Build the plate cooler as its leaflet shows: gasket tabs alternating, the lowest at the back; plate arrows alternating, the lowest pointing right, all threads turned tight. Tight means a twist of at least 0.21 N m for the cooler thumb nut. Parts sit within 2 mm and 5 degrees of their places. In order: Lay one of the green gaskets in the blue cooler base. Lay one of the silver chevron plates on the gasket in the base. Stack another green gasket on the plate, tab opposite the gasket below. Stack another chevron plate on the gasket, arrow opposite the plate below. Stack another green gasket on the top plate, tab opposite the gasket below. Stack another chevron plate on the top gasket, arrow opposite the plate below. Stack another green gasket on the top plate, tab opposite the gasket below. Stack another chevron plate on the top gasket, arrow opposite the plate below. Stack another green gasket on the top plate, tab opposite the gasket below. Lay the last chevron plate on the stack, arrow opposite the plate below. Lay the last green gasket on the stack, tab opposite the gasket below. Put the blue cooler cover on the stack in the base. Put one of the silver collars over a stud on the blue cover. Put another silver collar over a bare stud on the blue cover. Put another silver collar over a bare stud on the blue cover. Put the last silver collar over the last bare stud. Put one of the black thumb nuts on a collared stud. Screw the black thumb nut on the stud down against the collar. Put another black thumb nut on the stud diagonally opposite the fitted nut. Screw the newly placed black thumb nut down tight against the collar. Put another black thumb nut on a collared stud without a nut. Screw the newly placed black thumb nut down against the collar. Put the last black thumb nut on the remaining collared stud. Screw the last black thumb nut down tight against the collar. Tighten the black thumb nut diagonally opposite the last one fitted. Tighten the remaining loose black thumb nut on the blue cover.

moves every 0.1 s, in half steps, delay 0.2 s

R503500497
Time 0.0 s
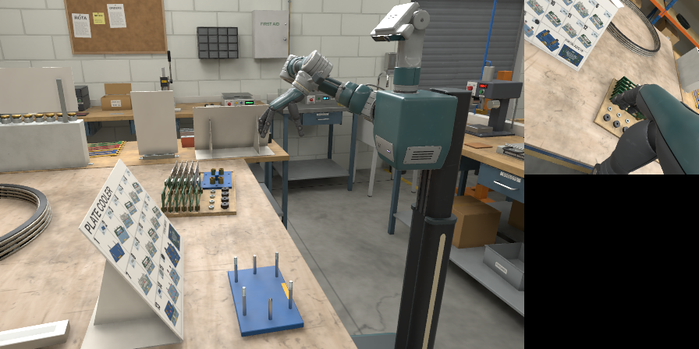C518 R518560531500600500400500492096t515488623i521606624m504606625r487607622l472604602e535518615

hold
Ri501500500r500489501l500498501
Ri502500500m501500500r500458494l502476507
Ri502500500m502500500r502437467l506446496
Rm502500500r503449447l507439468
Rr502477457l505461455
Rl501489465
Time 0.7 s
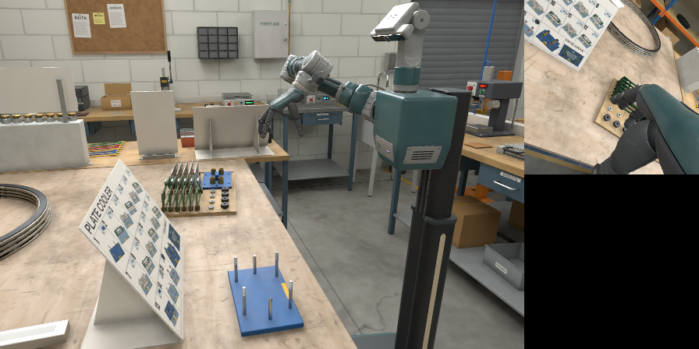C518 R518560531500600500400500492096t515488623i523605624m505606625r488562613l474577609e535518615

Rr500500496l500500486
Ri501498501r500501495l500501493
R503498497t500506501i500491501m500494500
Rt500511501i500486501m500488500
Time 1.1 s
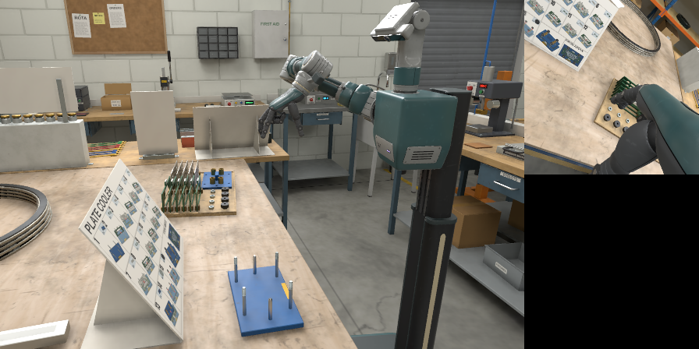C518 R518560531500600500400500492096t515488623i523606624m506606625r490539571l478538563e535518615

R503496497t500511501i500488500m500488500
Rt500512500i500490500m500488500
Rt500513500i500489500m500488500
Rt500512500i500489500m500488500
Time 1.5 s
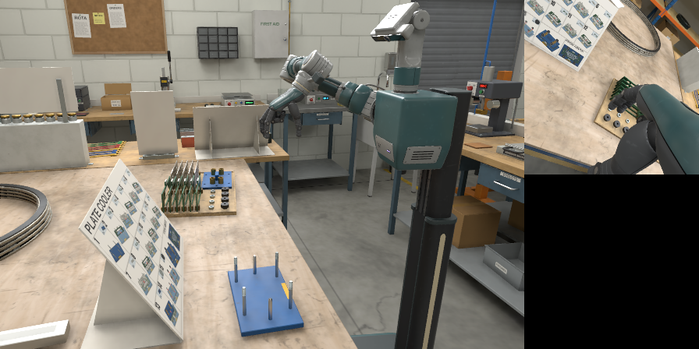C518 R518560531500600500400500492081t515498624i523592626m506596625r490540566l478539559e535518615

Rt500513500i500489500m500488500
Rt500511500i500488500m500488500
Rt500510500i500488500m500488500
R506500497t500509500i500487500m500488500
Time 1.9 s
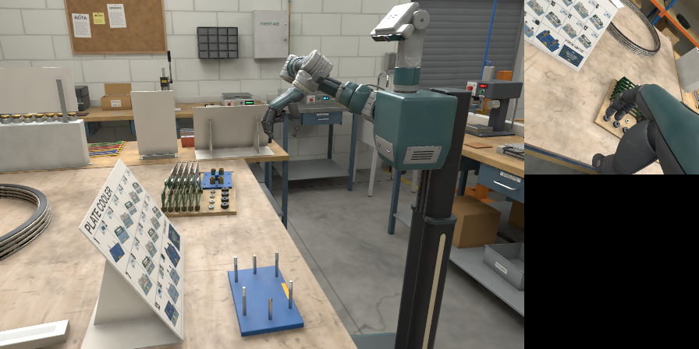C518 R518560531500600500400500492053t515512624i523579626m506581625r490540566l478539559e535518615

Rt500509500i500494500m500488500
Rt500510500i500494500m500495500
Rt500506500i500498500m500498500
Rt501510497i499491498m500494498r500500499
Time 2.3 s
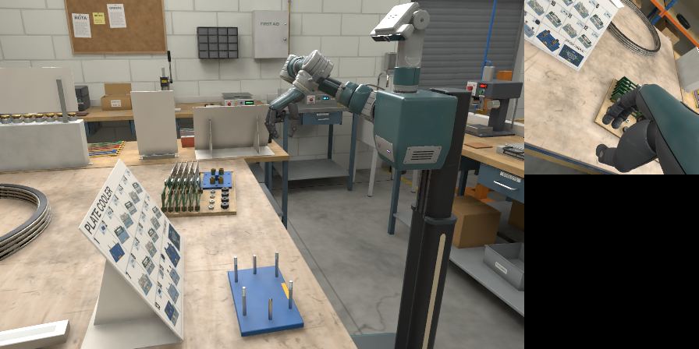C518 R518560531500600500400500492023t515526624i523564626m506564626r490540566l478539559e535517615

Rt500501500i500498500m500497500r500499500
R503492497t500506499i500496499m500497499r500500499e501494501
R503478497t499496502i501503501m500501501r500500501e501480501
R503462497t500499500e501466501
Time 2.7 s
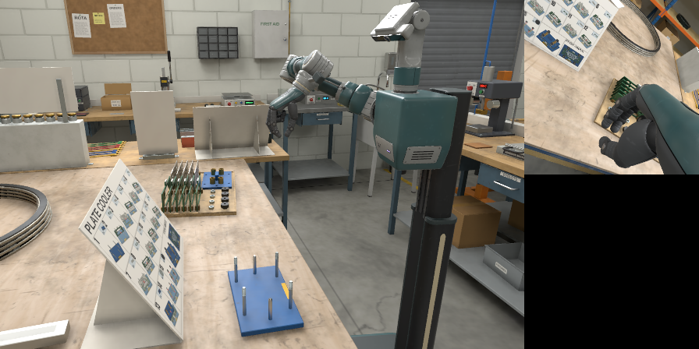C518 R518560531500600500400500492010t516534623i523558625m506560625r490540566l478539559e535517615

R503452497t500499501e501458501
R503452497i500501500e501458501
R503460497e500462503
R503474497r500500499e497472503
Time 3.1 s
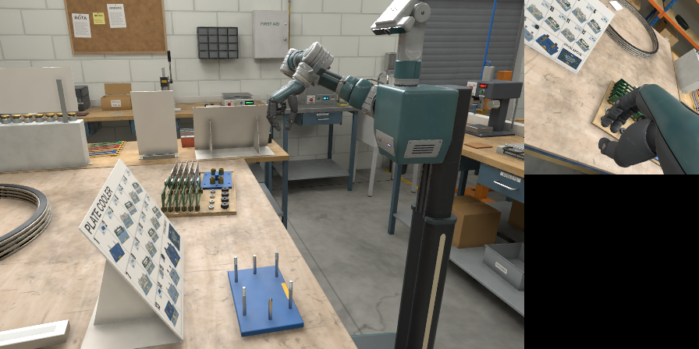C518 R518553531500600500400500492013t515532624i524561626m506561625r490540567l478539559e536511615

hold
hold
hold
hold
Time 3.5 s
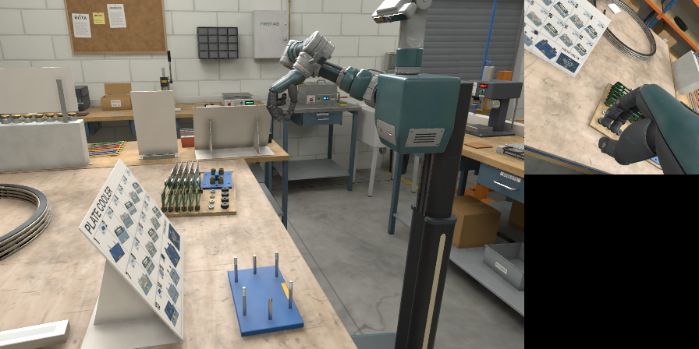C518 R518547530500600500400500492013t515533625i524561626m506561626r490540566l478539559e535505615

hold
B501500503
B504502511
B509504524
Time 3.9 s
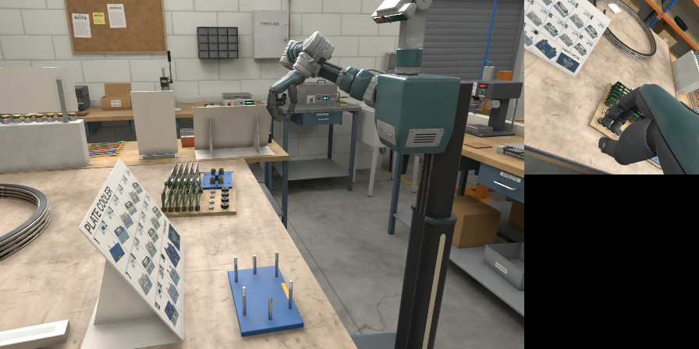C518 R518547530500600500400500492013t515533625i524561626m506561626r490540566l478539559e535505615

B514506537
B518507549
B521509558
B524511567
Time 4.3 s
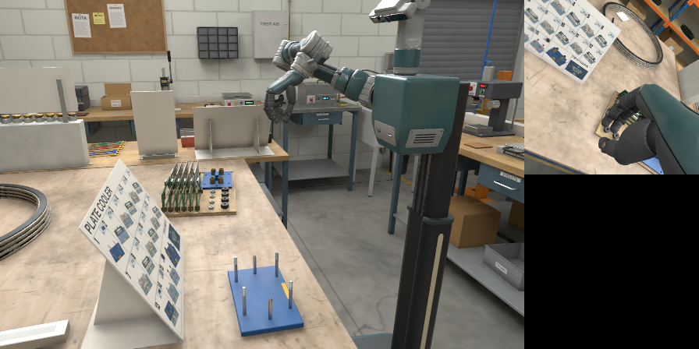C518 R515547520500600500401500484013t515533625i524561626m506561626r490540566l478539559e528505607

B526512573
B527513578
B528513580
B529513581
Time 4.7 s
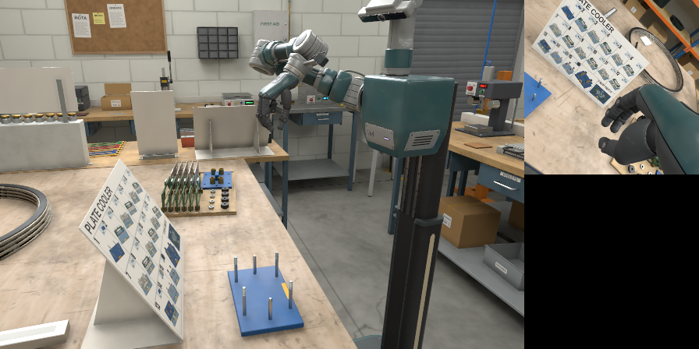C518 R511547494500600500406500465013t515533625i524561626m506561626r490540566l478539559e507505583

B528513578
R503500500 B526512574
B524511568
B521509560
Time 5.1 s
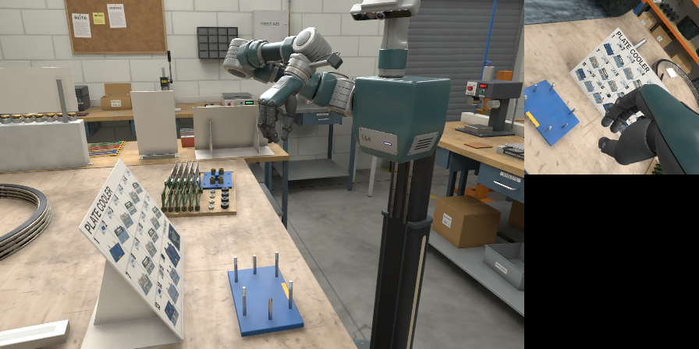C518 R513547462501600500417501445013t515533625i524561626m506561626r490540566l478539559e489505548

B518508550
B514506539
B510504527
B505502514
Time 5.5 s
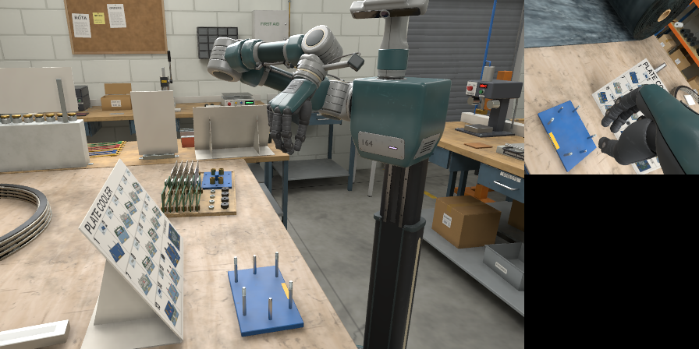C518 R519547440500600500427501432013t515533625i524561626m506561626r490540566l478539559e481505519

hold
hold
hold
hold
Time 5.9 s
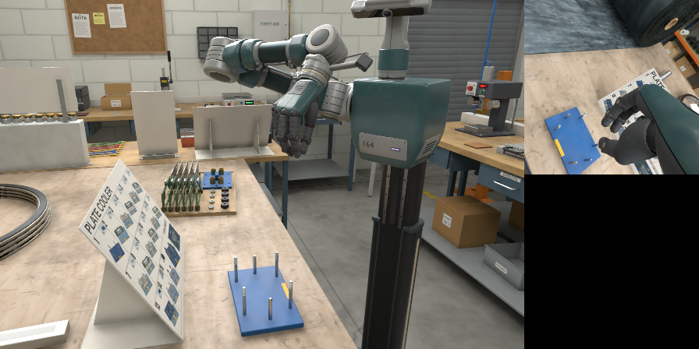C518 R521547435500600500430500429013t515533625i524561626m506561626r490540566l478539559e479505510

hold
hold
hold
hold
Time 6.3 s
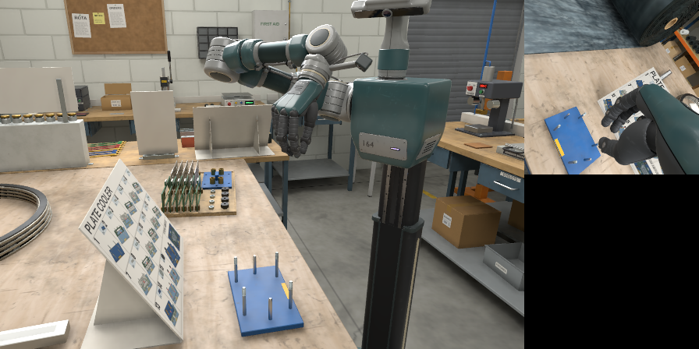C518 R521547435500600500429501429013t515533625i524561626m506561626r490540566l478539559e479505511

hold
R506502500499502493500
R508506500498510477500e494508520
R513508502496520457500e490508536
R516504502492530436500e485514558
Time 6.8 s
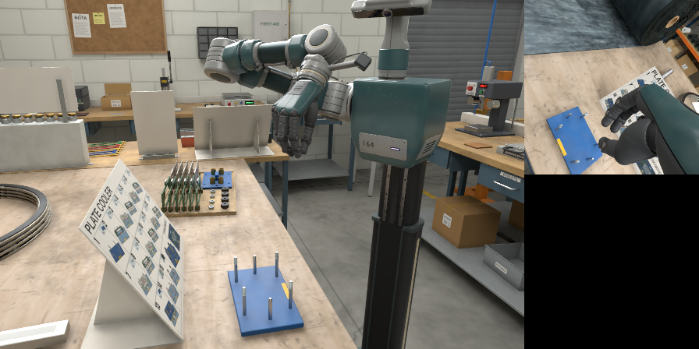C518 R521548435504600500429503430013t515533625i524561626m506561626r490540566l478539559e479505511

R521494499490540416500e485520569
R519474494488552402500e486524579
R509450486484560392500e490528586
R492430480482566388500e494532588
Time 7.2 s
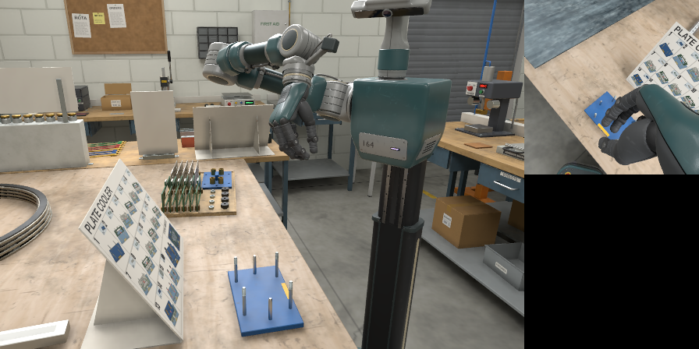C518 R527546434557581484424543451013t515533625i524561626m506561626r490540566l478539559e476509525

R471416478484566389500e499532583
R453412479485560399500e502528575
R444420484486552415500e505524561
R448438491489540436500e506520547
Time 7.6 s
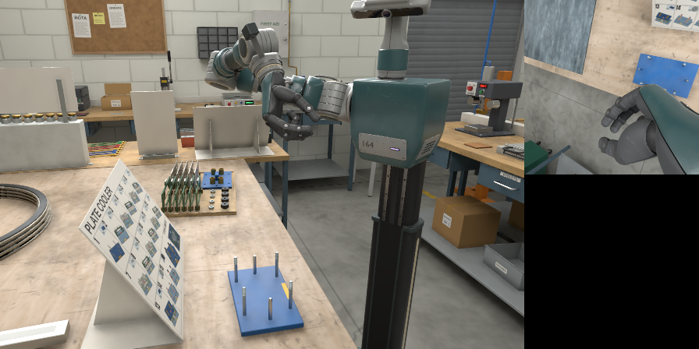C518 R524531429581527448453583470013t515533625i524561626m506561626r490540566l478539559e475513537

R468462498493524460500e505514531
R487482498
R501496499499502496500
R504500499
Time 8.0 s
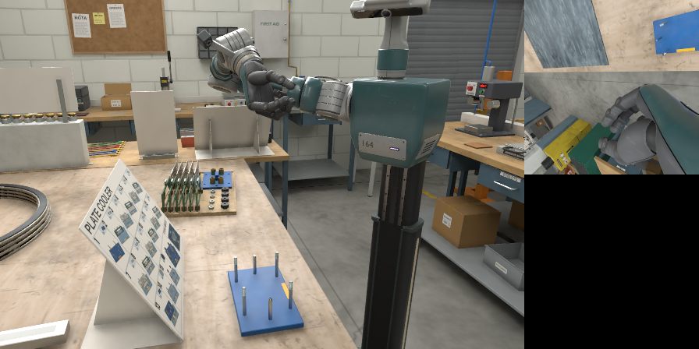C518 R513518427569492428482594473013t515533625i524561626m506561626r490540566l478539559e476517547

hold
hold
R500494500500502497500
R490482498496506487500
R472464496491514473500
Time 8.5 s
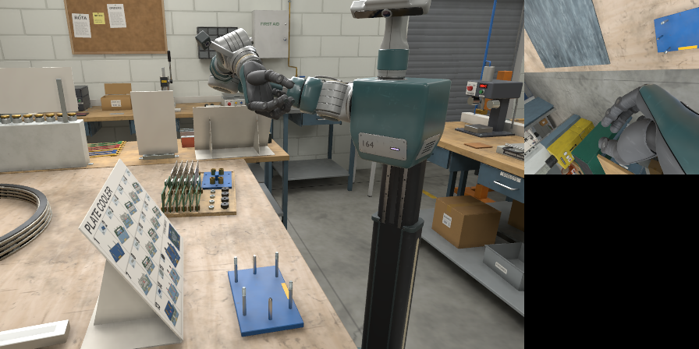C518 R513518427569492428483595472013t515533625i524561626m506561626r490540566l478539559e476517548

R448444497487524457500
R416426502482532440500
R385410512476540424500
R348404530470546410500
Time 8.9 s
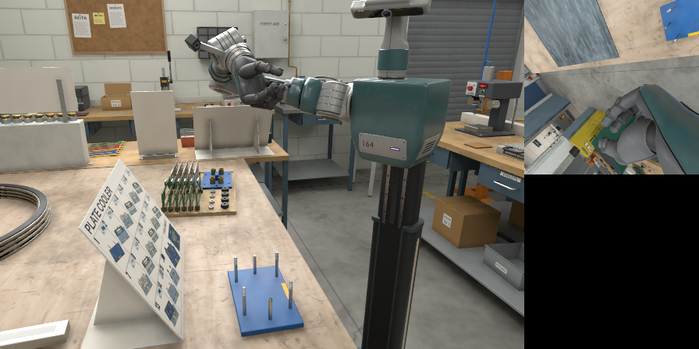C518 R506511426559476423497595468013t515533625i524561626m506561626r490540566l478539559e476519550

R310404557465552398500
R273414592460556390500
R248432632453560382500
R237458678445562379500
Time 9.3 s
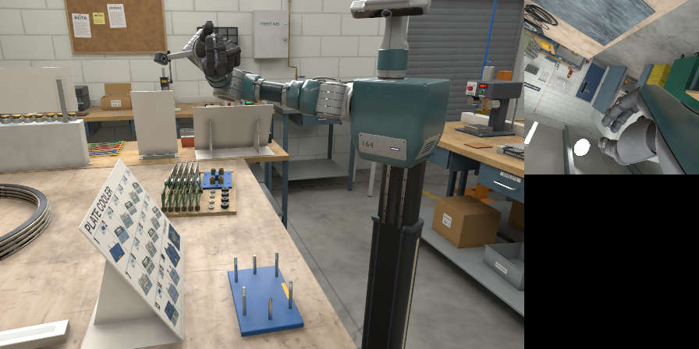C518 R473491431505439421537575445013t515533625i524561626m506561626r490540566l478539559e478526559

R241488721436564379500
R265520753430562382500
R330554728438552399500
R416578642463534431500
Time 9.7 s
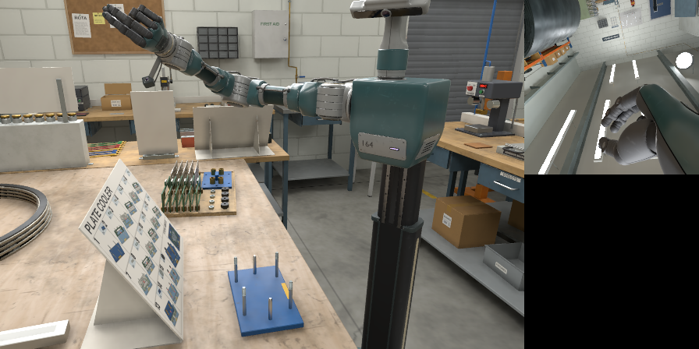C518 R416482468424448461541508409013t515533625i524561626m506561626r490540566l478539559e485532573

R478586553486516459500
R507584507499506473500
R513576502501504477500
R513568505501502480500
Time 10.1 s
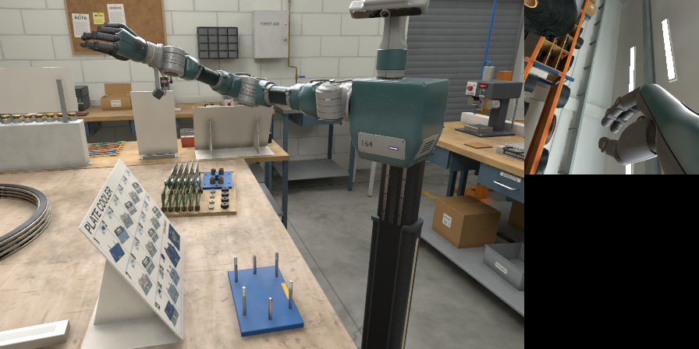C518 R392498502401490495508466406013t515533625i524561626m506561626r490540566l478539559e493533584

R514558506501502483500
R516548502502500484500
R514540500502500487500
R513530499500500492500
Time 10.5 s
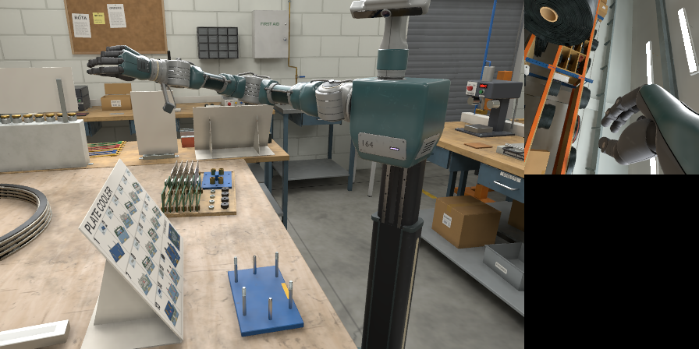C518 R394513502400504496502466406013t515533625i524561626m506561626r490540566l478539559e496532587

R510520499500500494500
R507510499
R506502500501500499500
hold
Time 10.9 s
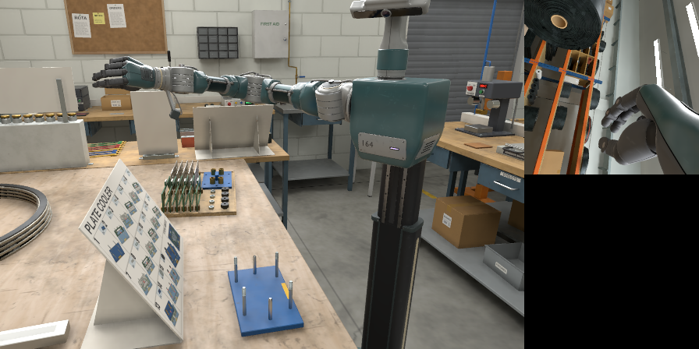C518 R396521503401511497499466406013t515533625i524561626m506561626r490540566l478539559e498532589

hold
R504498499
hold
R500500506497502497500
R494506525495510491500
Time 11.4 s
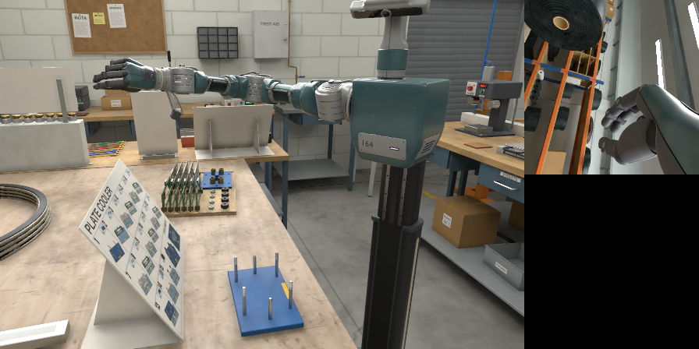C518 R397521503401512497499467406013t515533625i524561626m506561626r490540566l478539559e498531589

R483518555488518481500
R473532585478528471500e518502519
R468550615472536461500e523506522
R473572638465544454500e527510526
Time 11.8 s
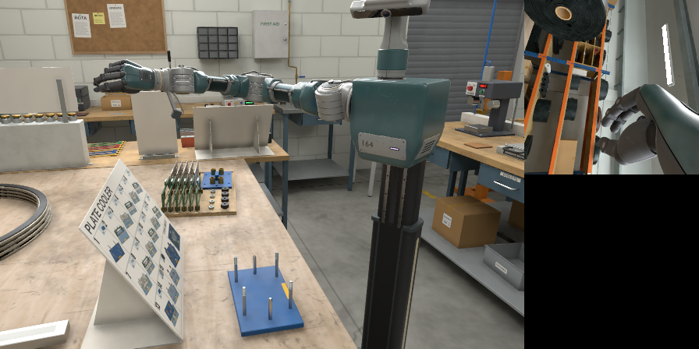C518 R394525510402521505487461409013t515533625i524561626m506561626r490540566l478539559e499531590

R485596654459550445500e533514529
R502618657455556441500
R523636648453556435500
R544646629451554433500
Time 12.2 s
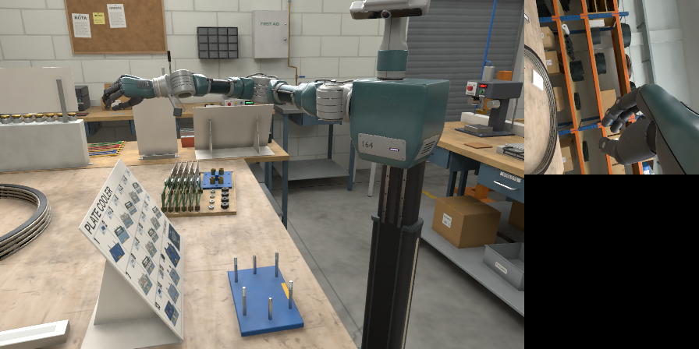C518 R389543541421557524445452432013t515533625i524561626m506561626r490540566l478539559e505533595

R560646602451548436500
R570638574455542441500
R569620548462534448500
R561596525467526456500
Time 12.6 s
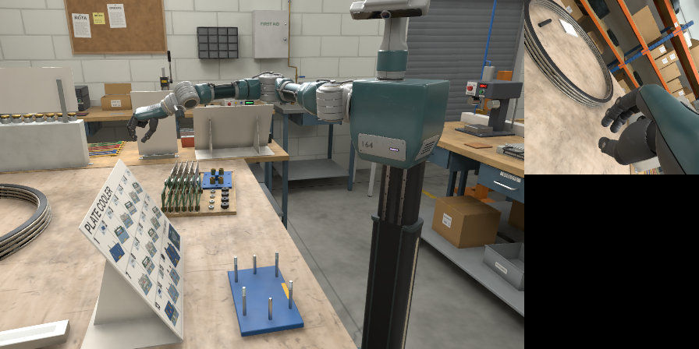C518 R401575566465592519408470475013t515533625i524561626m506561626r490540566l478539559e513531600

R548568510476518468500
R530538502487510480500
hold
R504502496
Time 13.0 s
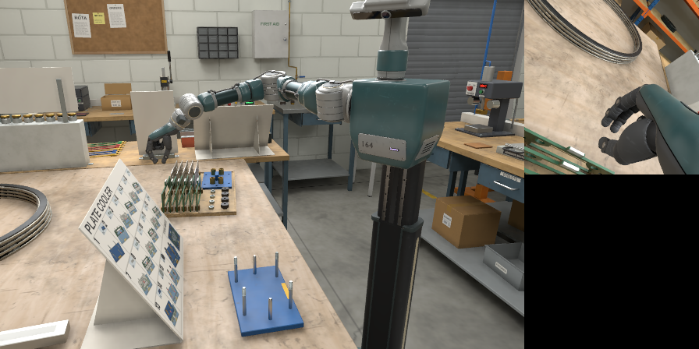C518 R413594571494600502400494496013t515533625i524561626m506561626r490540566l478539559e516530602

R503498497500500500500
hold
R501498499
hold
hold
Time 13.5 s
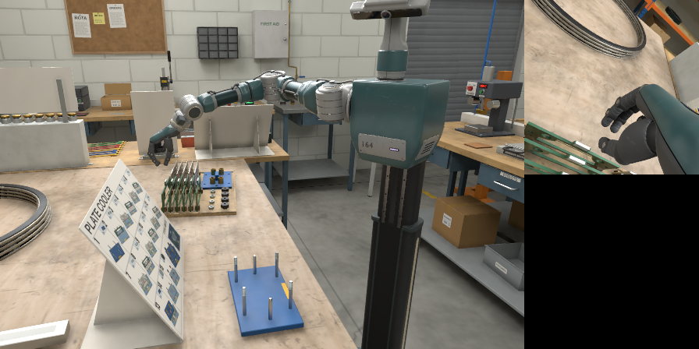C518 R414595571496600501400496497013t515533625i524561626m506561626r490540566l478539559e516530602

hold
hold
R503498497
R502500493
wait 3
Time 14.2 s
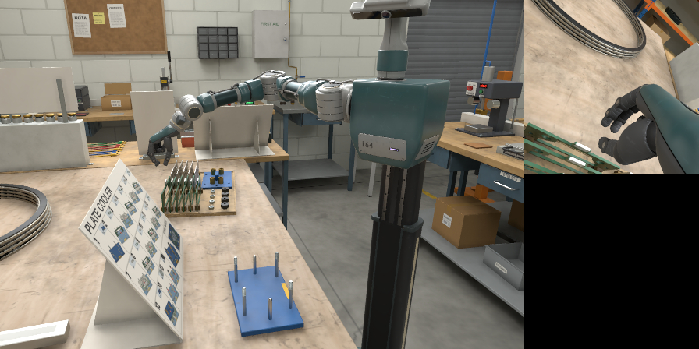C518 R414595570496600501400496497013t515533625i524561626m506561626r490540566l478539559e515530602

R504538499
R503570497
R501558499
R501522499
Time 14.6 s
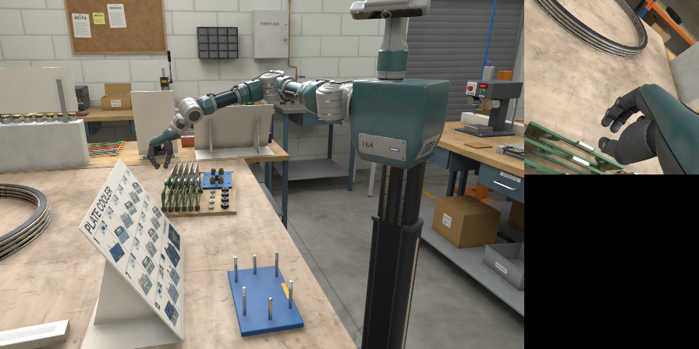C518 R414600570496600501400497497013t515533625i524561626m506561626r490540566l478539559e515530601

R504500499
hold
R504498499499500501500
R507504499490500501500
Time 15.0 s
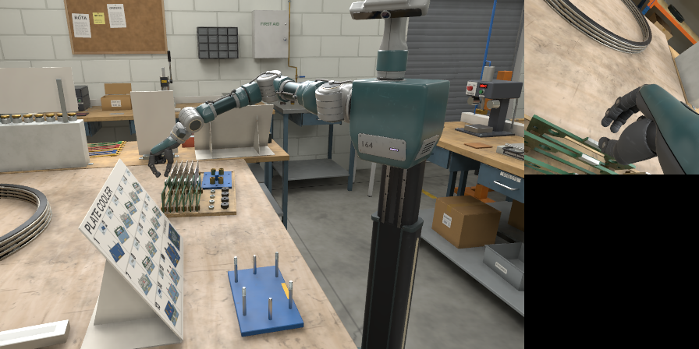C518 R414605570496600501400496497013t515533625i524561626m506561626r490540566l478539559e513530600

R511506500482500501500
R513508502479500501500
R514510500479500501500
R510516499
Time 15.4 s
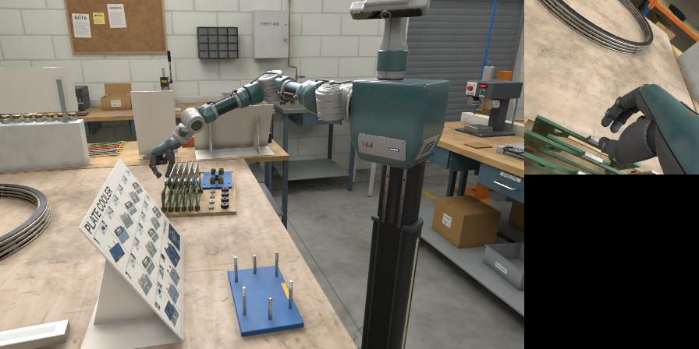C518 R415606569496600493400496497013t515533625i524561626m506561626r490540566l478539559e514530601

R506520500
R503520497
R503516497
R503510497
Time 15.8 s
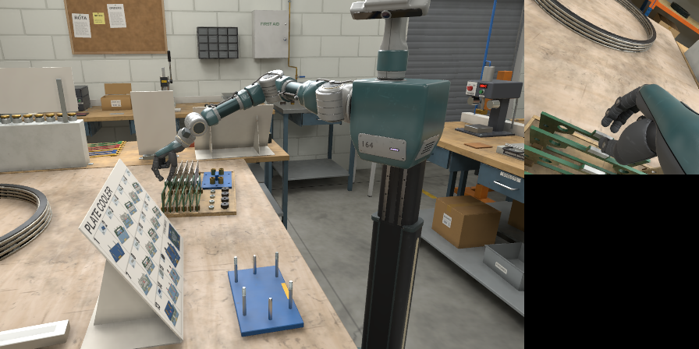C518 R416610570496599485400495497013t515533625i524561626m506561626r490540566l478539559e515530602

hold
hold
Rt500504500i500497500m500497500
Rt500506500i500494500m500495500
R503498497499502501500t500506500m500494500
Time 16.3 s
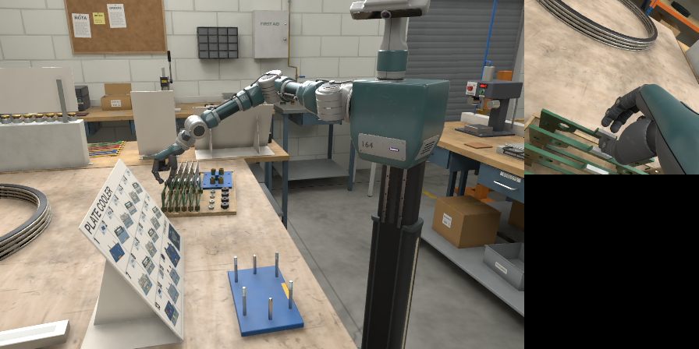C518 R416611570496599485400495497012t515533625i524561626m506561626r490540566l478539559e514530601

Rt500506500i500494500m500494500
R504498499500500500500i500494500m500494500
R509498497t500508497i499497498m500497498
R511498498500500503500t501515494i498495497m500495496r500500497l501501498
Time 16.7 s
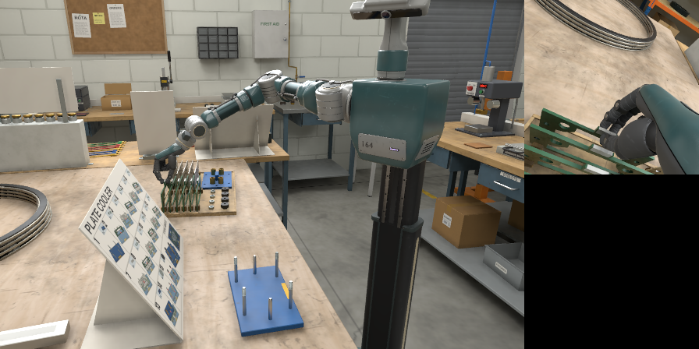C518 R416611570495599485400495498002t515538625i524555626m506556626r490540566l478539559e515530601

R509484497t502521491i498494496m499493495
R504466499t502518493r500500497l501501497
R503442497i498491497m499491496r500500497e517504509
R506424497l501500498
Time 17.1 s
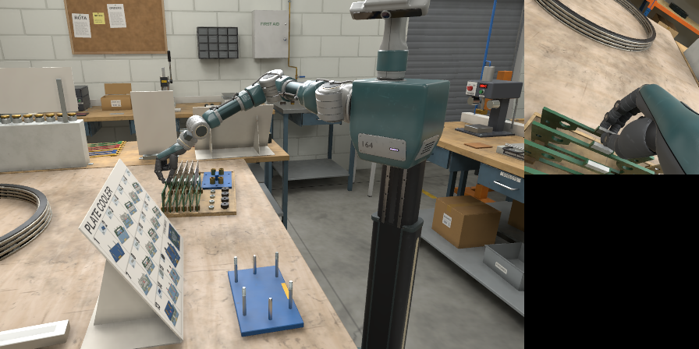C518 R417610570494599485400494498000t515541624i524554625m506555625r490540564l479539558e516530602

R504408499r500500497l500500498
R504408499
R503438497r500501497l500500498
hold
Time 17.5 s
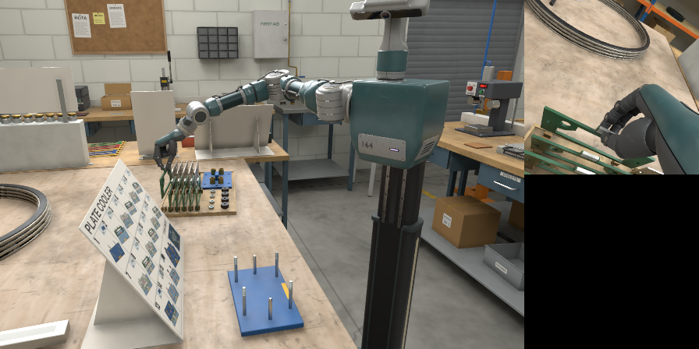C518 R417596570494599485400494498000t515541624i523554626m506555625r490540561l479540555e521529604

Rr500501498l500501498
hold
Rr500501498
hold
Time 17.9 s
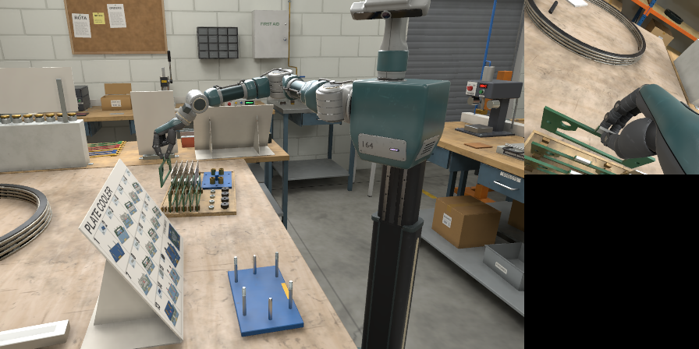C518 R417588570494599485400494498000t515541624i523554626m506555625r490541558l479540553e522528605

R503496500r500501499l500501499
hold
R503496500
hold
hold
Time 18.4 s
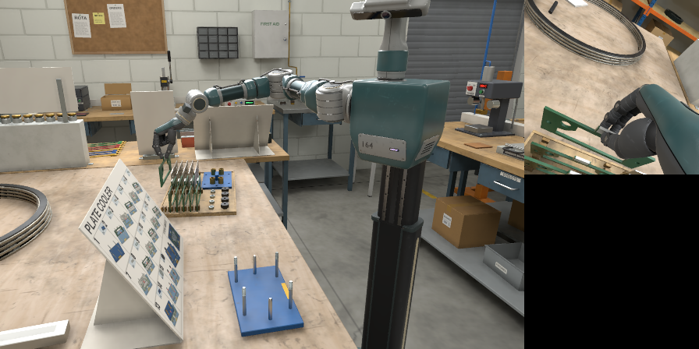C518 R417588570494599485400494498000t515541624i523554626m506555625r490542556l478542551e522528605

hold
R504482493500500497500
R510468485500500494500
R523468454502498484500
R535478426502498476500
R543488405504498472500
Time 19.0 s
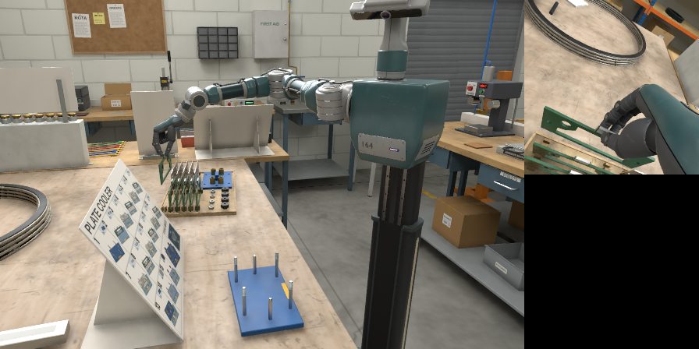C518 R418585569496599484400496498000t515541624i523554626m506555625r490542556l478542551e522528605

R547496401504498469500
R550500398504496469500
R550504398502496468500
R550508398504498469500
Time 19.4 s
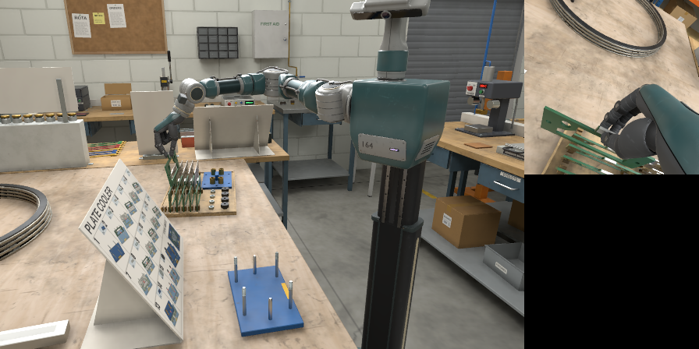C518 R427582552514598487401514497000t515541624i523554626m506555625r490542556l478542551e515527602

R549510400502498470500
R549512400504498472500
R550514401504498472500
R551518400502498473500
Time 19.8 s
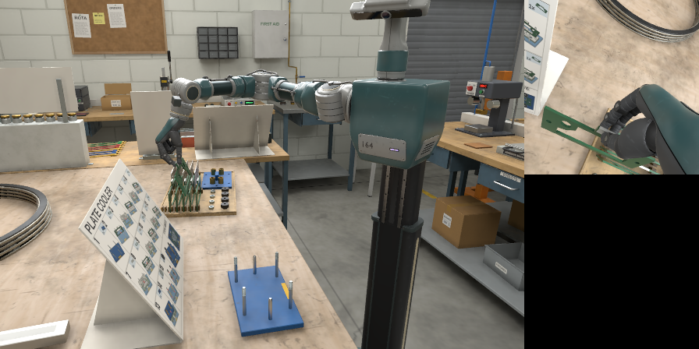C518 R438583529538592490407537496000t515541624i523554626m506555625r490542556l478542551e501531592

R550518401502498473500
R550520401502498473500
R550522401502498473500e447524432
R551524403502498473500e454520431
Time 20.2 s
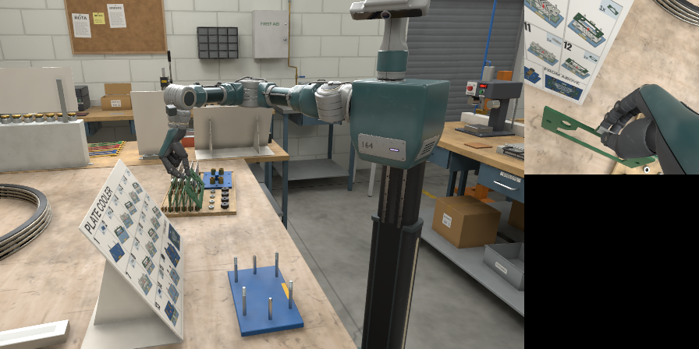C518 R447587511553585492415552496000t515541624i523554626m506555625r490542556l478542551e492535583

R551522403502498473500
R551526403502498473500
R550526404502498473500
R550528404502498473500
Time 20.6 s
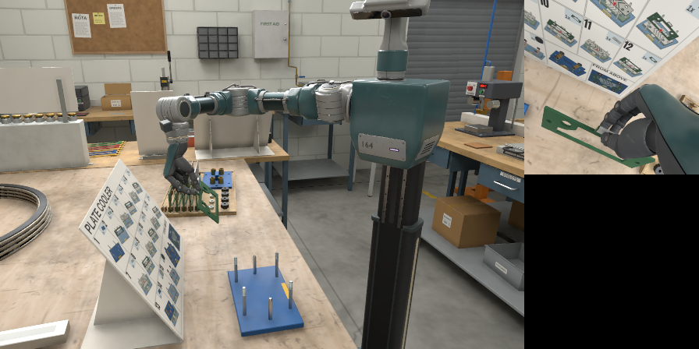C518 R458591490568573495427568497000t515541624i523554626m506555625r490542556l478542551e482540568

R551528403502498473500
R551528403502498473500
R550528404502500473500e486528406
R551530405502500473500
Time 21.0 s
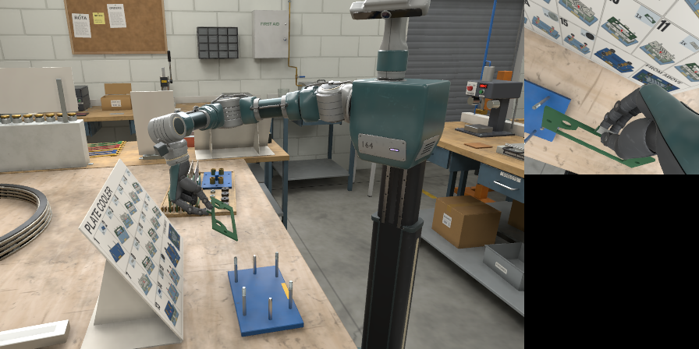C518 R468597470581559497441581497000t515541624i523554626m506555625r490542556l478542551e476547550

R551530405504498472500
R551532405502498470500
R551530405502498470500
R550530410502500470500
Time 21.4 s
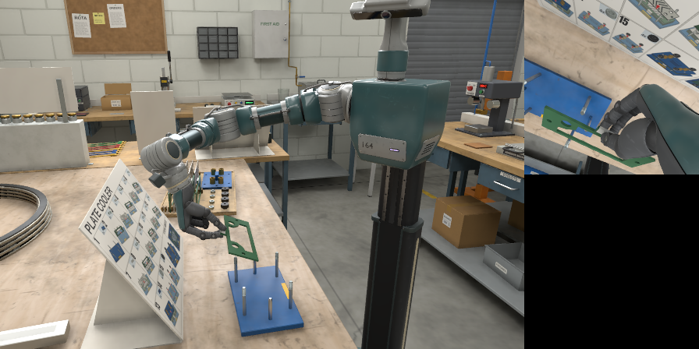C518 R478602450591542499458591499000t515541624i523554626m506555625r490542556l478542551e474554529

R547530418502500473500
R531532446502500482500
R516526474500500492500
R506514495
